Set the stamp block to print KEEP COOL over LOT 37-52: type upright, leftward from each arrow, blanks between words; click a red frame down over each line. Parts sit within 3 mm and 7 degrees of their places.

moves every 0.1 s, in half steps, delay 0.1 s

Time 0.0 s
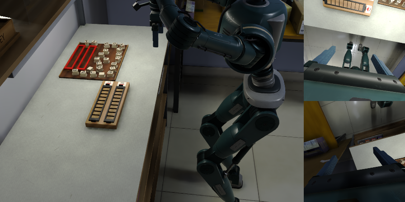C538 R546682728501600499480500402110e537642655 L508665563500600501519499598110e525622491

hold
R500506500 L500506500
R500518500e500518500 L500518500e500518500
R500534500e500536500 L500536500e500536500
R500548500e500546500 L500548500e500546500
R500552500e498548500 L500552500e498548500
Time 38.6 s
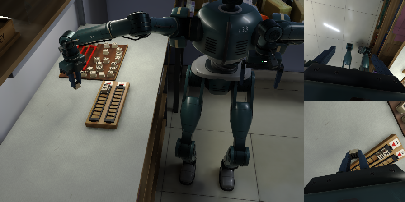C538 R419719559500600500554500584024e490641548 L597682505499600500402500520110e670639522

R544500506500408500500
R542500503500408500500
R542500503500408500500
R544500504500408502500
R544500506500408502500
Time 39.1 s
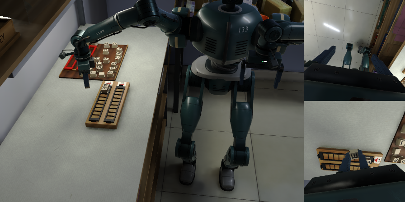C538 R431719560500600500473500596024e497630552 L597682505499600500402500520110e670639522

R542500505502408500500e519456532
R542500505502410500500
R542506505500412500500
R538510505500420500500
R528520503500440500500
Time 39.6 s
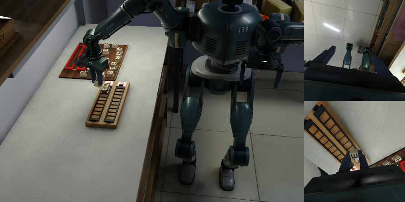C538 R442719561500600500411500545024e502618560 L597682505499600500402499520110e670639522

R518526501500460500500
R508528499500480500500
R502526500
R500518500
hold
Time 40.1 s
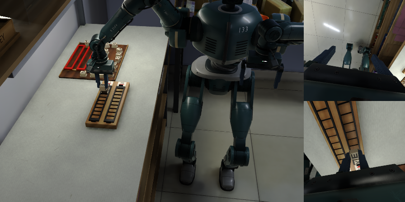C538 R447725562500600500401500513024e500617563 L597682505499600500402499520110e670639522

hold
hold
R500518502
R498536502
R498536502
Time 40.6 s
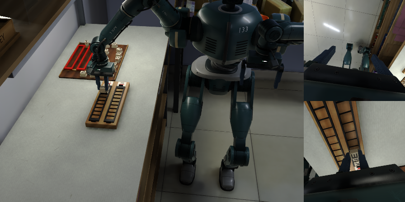C538 R447729562500600500401500514024e499618563 L597682505499600500402499520110e670639522

R498524500
R500516500
R500514500
hold
hold
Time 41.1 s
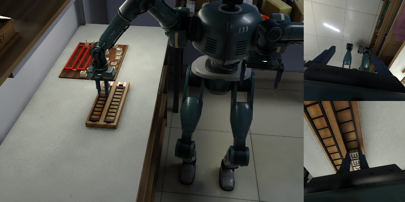C538 R446733562500600499401500513024e494621563 L597682505499600500402499520110e670639522

hold
R500508500502500500512
hold
R500504500500500500500
R500498500
R500490500
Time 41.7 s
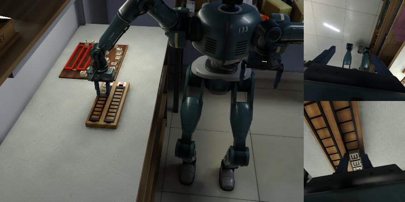C538 R446735562500600500401500513036e494621562 L597682505499600500402499520110e670639522

R500478500
R500466500
R500456500
R495456507
R488468522
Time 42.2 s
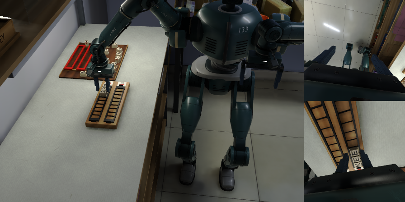C538 R446728562500600500401500514036e498618563 L597682505499600500402499520110e670639522

R474482544
R457490570
R444494588500498500500
R440498599
R437500603
